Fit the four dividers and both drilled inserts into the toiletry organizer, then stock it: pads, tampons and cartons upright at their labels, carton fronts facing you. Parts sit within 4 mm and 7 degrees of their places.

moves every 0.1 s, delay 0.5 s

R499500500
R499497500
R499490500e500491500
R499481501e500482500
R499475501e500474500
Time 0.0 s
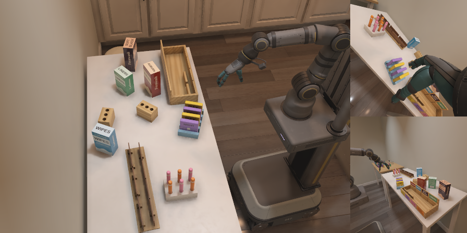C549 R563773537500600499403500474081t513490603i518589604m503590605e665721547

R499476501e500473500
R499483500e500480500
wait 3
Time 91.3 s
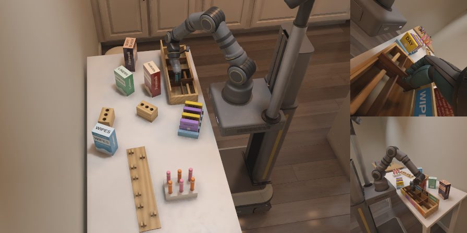C549 R506823590501599487510487401000t513534604i518543606m504545605e542726584

R500506500
R499505500
hold
hold
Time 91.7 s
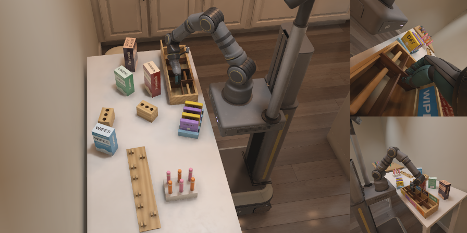C549 R506825590501599487510487401000t513534604i518543606m504545605e541728585

hold
Rt503520491i498486493m500494497
Rt501504499i500497499m500499500
Rt500499500i500501500m500501500
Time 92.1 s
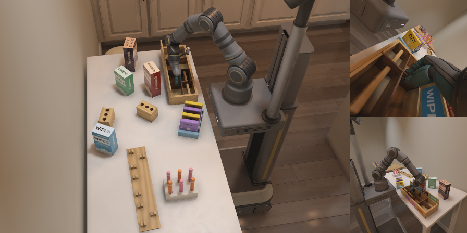C549 R506827590501599487510487401000t513534604i518543606m504545605e540728585

Rt500498500i500501500m500501500
Ri499502499m500502499
Rt500498500i500502500m500502500
Rt500493500i500510500m500507500
Rt500491500i500510500m500508501
Rt499494500i499507499m499506500
hold
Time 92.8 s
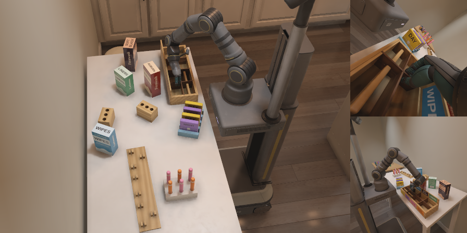C549 R506827590501599487510487401003t513531604i519546606m504547605e540728585

hold
hold
hold
hold
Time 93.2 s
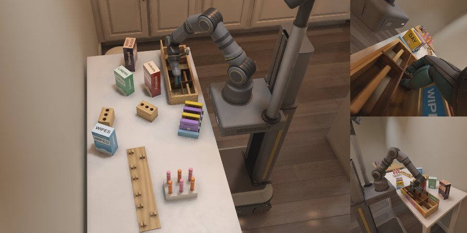C549 R506827590501599487510487401017t513525604i518554606m504554605e540728585

R500487500t500495500i500505500m500505500
R500474499t500490500i500510500m500511500
R500460497500501500500t500485500i500515500m500515500
R500455493500502500500t500482500i500517500m500517500
R500456483501504500500t500483500i500516500m500516500
R501461472501507500500
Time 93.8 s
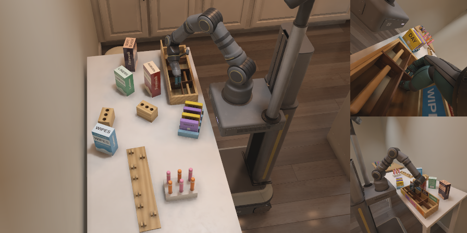C549 R506827590501599487510487401020t512523604i518556605m503555605e540728585

R501468456502511500500i500505500
R499475444502515500500
R494483436503518500500
R487490434503520500500
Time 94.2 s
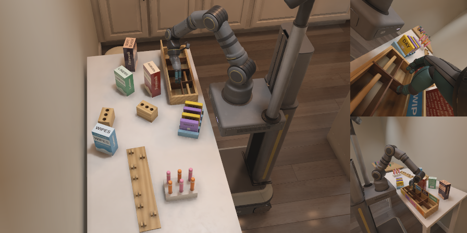C549 R506814588501599487508487401059t512504605i518575605m503575605e547721580

R477495438503521499500
R466498445503522499500
R452500456503523499500
R443502465503522499500
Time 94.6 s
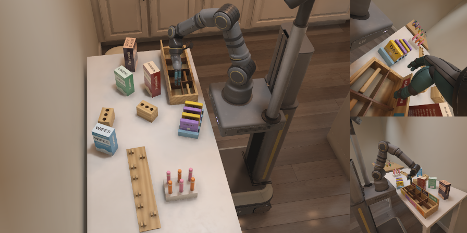C549 R506804572499600490493490401070t512498604i518581605m503580605e558714570

R437505475503520500500
R437509482503518500500
R443513489502515500500
R454517493502512500500
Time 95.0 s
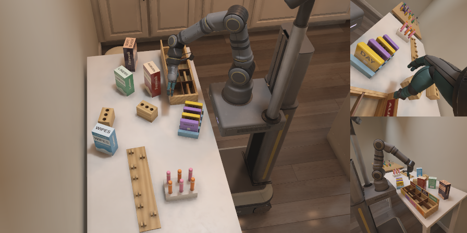C549 R497803553499600495470495405070t512498604i518581605m503581605e563711564

R468519497501508500500
R481519499
R491514501
hold
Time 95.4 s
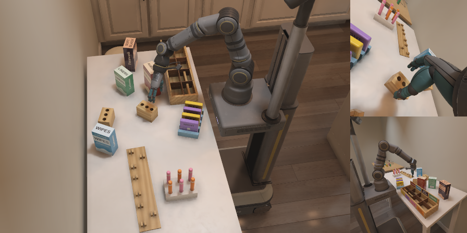C549 R480805547499600498452498412070t512498604i518581605m503581605e555714564

hold
hold
hold
R499501500
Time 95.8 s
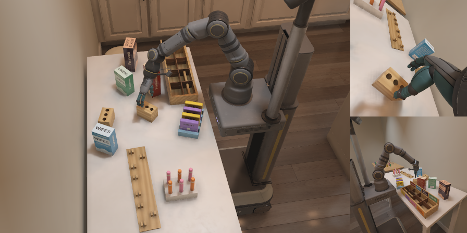C549 R469811545500600500444500417070t512498604i518581605m503581605e545719564

R500503500
R500505500
R500507500
R500507500
R500508500
R500507500
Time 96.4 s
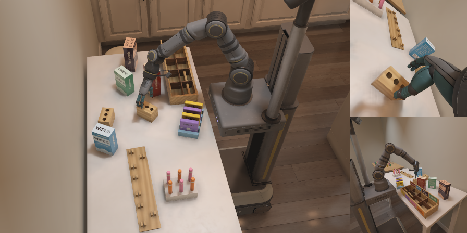C549 R469812545500600500444500417070t512498604i518581605m503581605e544719565

R500507500
R500507500
R500508500
R500508500
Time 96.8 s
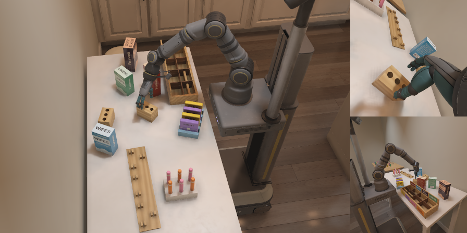C549 R469814545500600500444499417070t512498604i518581605m503581605e543720565

R500508500
R500507501
R500507501
R500507501
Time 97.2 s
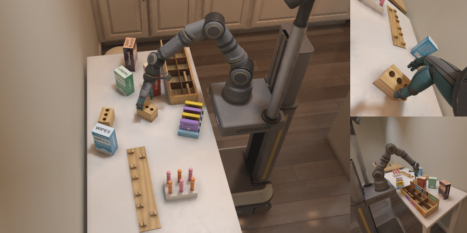C549 R469817545500600500444500417070t512498604i518581605m503581605e542721565

R500507500
R500507500
R500507500
R500506500
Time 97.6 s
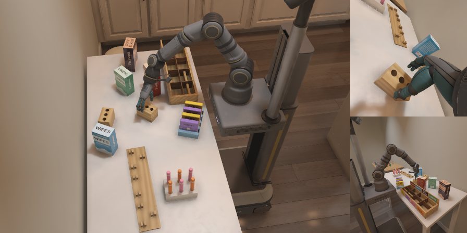C549 R469819545500600500444499417070t512498604i518581605m503581605e540722566

R500505500
hold
hold
hold
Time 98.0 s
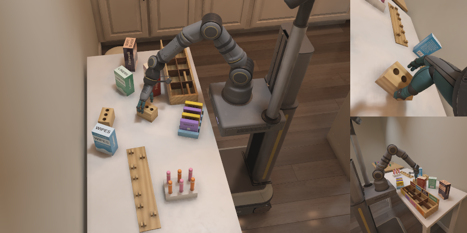C549 R469822545500600500444499417070t512498604i518581605m503581605e539723567

Rt500501500i500498500m500499500
Rt500505500i500494500m500495500
hold
Rt500505500i500494500m500495500
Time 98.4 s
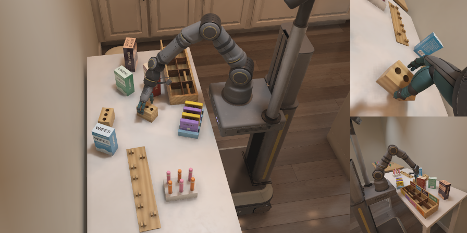C549 R469823545500600500444499417070t512498604i518581605m503581605e539723567

Rt500505500i500494500m500495500
Rt500505500i500494500m500495500
Rt500505500i500494500m500495500
Rt500499500i500499500m500495500
Rm500495500
Rt501509500i500494500m500498500
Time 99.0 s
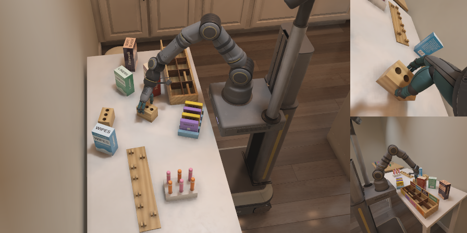C549 R469823545500600500444499417059t512503605i518574605m503575605e539723567

Rt502525497i500486498m500495499
Rt503537492i500478496m500491498
Rt503537491i499477495m500489497
Rt503537490i499475494m500487497
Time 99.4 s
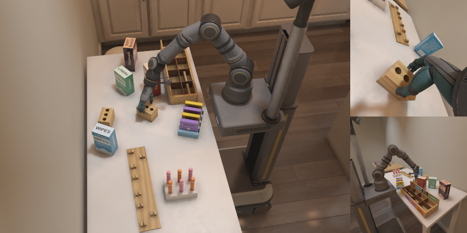C549 R469823545500600500444499417053t512504604i518570605m503570605e539723567

hold
hold
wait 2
R500486501
R500472501
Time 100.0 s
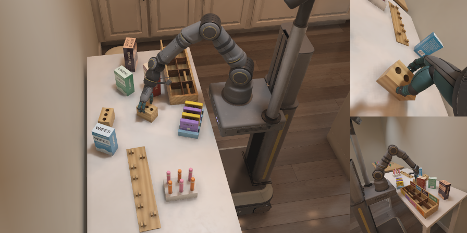C549 R469823545500600500444499417049t513508604i518569605m503569605e539723567

R503454503500501500500
R509443505500503500500
R518440511499505500500
R528443517499507500500
R538452525498510500500
R546461530498512500500t502537490
